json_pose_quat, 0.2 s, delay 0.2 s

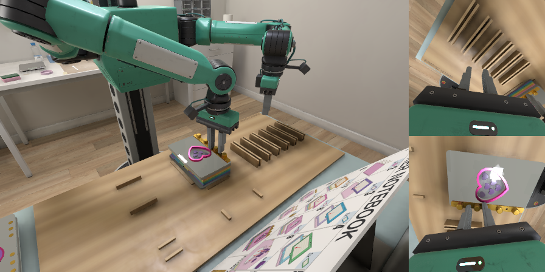R 604 -9 73, 0 0 -100, -96 -27 0, 24. L 592 221 121, 1 0 -100, 51 -86 1, 24. Base. Camera 996 -348 449, -67 50 -55, 60 80 0
{"right": {"position": [0.604, -0.009, 0.073], "rotation": [0.000, 0.796, -0.605, 0.000], "gripper": 0.024}, "left": {"position": [0.592, 0.221, 0.121], "rotation": [0.003, 0.964, 0.265, 0.003], "gripper": 0.024}, "base": [0.000, 0.000, 0.000]}

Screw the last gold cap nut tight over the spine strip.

{"right": {"position": [0.604, -0.008, 0.074], "rotation": [0.001, 0.807, -0.591, 0.000], "gripper": 0.029}}
